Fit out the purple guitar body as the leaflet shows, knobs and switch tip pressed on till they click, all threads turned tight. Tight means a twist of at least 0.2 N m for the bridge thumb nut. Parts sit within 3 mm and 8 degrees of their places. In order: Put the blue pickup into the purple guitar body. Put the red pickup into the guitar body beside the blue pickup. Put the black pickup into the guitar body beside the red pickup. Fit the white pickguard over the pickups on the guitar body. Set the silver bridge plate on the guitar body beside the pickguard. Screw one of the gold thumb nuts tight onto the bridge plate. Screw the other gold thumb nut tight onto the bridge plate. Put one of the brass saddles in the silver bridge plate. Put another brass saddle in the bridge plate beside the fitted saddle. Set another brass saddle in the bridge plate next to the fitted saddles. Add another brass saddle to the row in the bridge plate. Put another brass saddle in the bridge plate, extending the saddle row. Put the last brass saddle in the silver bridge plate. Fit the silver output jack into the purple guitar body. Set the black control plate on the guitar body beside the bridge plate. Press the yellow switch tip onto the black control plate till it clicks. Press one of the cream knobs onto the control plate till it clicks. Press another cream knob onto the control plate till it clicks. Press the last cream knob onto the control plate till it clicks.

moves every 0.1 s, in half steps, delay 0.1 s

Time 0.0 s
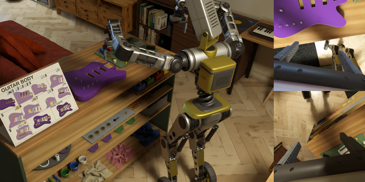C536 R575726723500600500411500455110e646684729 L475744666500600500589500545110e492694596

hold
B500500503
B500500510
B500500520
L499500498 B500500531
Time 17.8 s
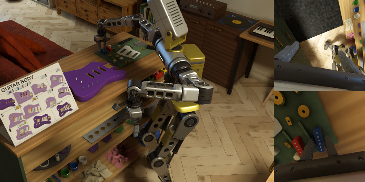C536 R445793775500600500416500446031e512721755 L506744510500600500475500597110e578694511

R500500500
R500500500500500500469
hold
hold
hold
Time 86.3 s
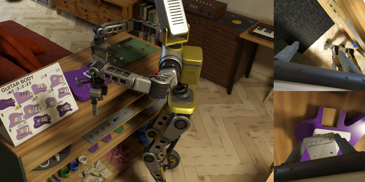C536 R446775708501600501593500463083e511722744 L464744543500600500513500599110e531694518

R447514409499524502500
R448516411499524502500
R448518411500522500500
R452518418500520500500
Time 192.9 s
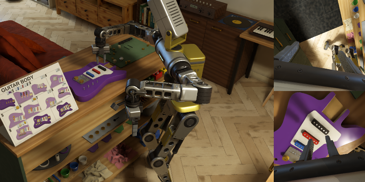C536 R452773699500600500597500523034e503730749 L505744510500600500476500597110e577694511

R547500596
R547500596
R547500596
R548500594
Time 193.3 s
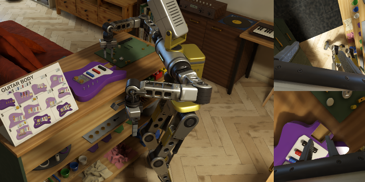C536 R463773720500600500598500522034e523721760 L505744510500600500476500597110e577694511

R551500591
R555502590
R561504585500502500500e582460498
R569504581e580466492
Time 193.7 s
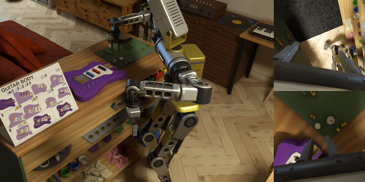C536 R474774741500600500598500522034e542710762 L505744510500600500476500597110e577694511

R573506577e578472488
R574508576
R576514571
R578518567
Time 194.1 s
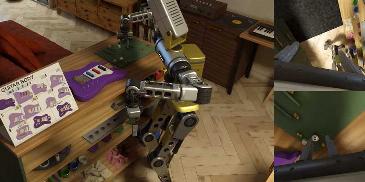C536 R490775758500600500598500521034e560703760 L505744510500600500476500597110e577694511

R579520566e558492480
R578522567e549500482
R572524573e539504486
R567522577501502499500e529508490
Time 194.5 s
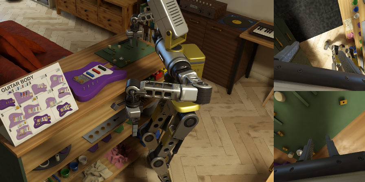C536 R507780773500600500598500521034e573701756 L505744510500600500476500597110e577694511

R560520575
R551518567
R539514551500500500500
R527510535
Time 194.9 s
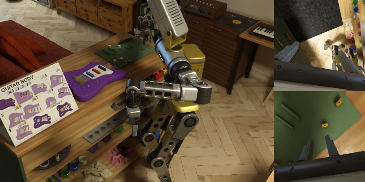C536 R520784790500600500598500520034e577703754 L505744510500600500476500597110e577694511

R513504518
hold
hold
hold
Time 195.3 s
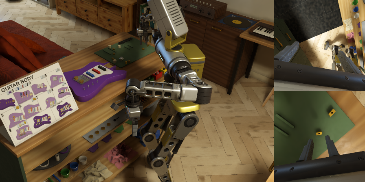C536 R524786794500600500598500520034e578704754 L505744510500600500476500597110e577694511

hold
R497500500
hold
R499500501
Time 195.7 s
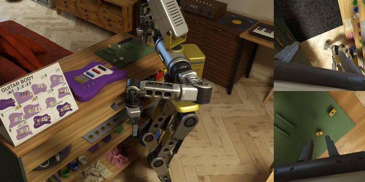C536 R524786794500600500598500520034e578704754 L505744510500600500476500597110e577694511

hold
hold
R501514499
R501528499
R501536499
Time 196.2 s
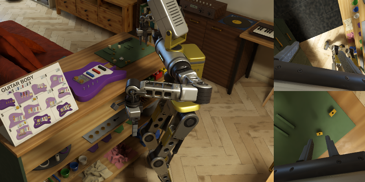C536 R524787794500600500598500520034e577704755 L505744510500600500476500597110e577694511

R501540499e495520507
R500538500
R500528500
R500514500
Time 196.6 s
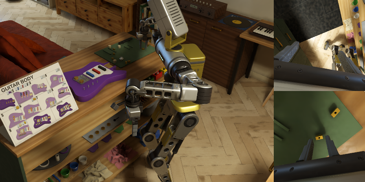C536 R524795794500600500598500520034e576708756 L505744510500600500476500597110e577694511

R500504500
hold
R500500500500498500466
hold
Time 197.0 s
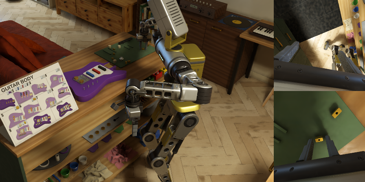C536 R524797794500600500598500520034e575708756 L505744510500600500476500597110e577694511

hold
hold
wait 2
R500482500
R499462499
